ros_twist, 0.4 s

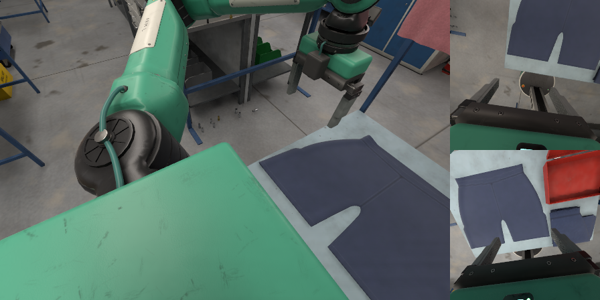R 664 -86 377, 0 0 -100, 0 -100 0, 110. L 421 274 389, 0 0 -100, 0 -100 0, 110. Base. Head 60 52. Camera 93 69 673, 31 53 -79, 87 -50 0

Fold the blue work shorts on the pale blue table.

right_twist: {linear: {x: 0.000, y: 0.000, z: 0.000}, angular: {x: 0.00, y: 0.00, z: 0.00}}
right_gripper: {position: 0.110}
left_twist: {linear: {x: 0.000, y: 0.000, z: 0.000}, angular: {x: 0.00, y: 0.00, z: 0.00}}
left_gripper: {position: 0.110}
cmd_vel: {linear: {x: 0.006, y: 0.090}, angular: {z: 0.000}}
head: {pan: 0.00, tilt: 0.00}
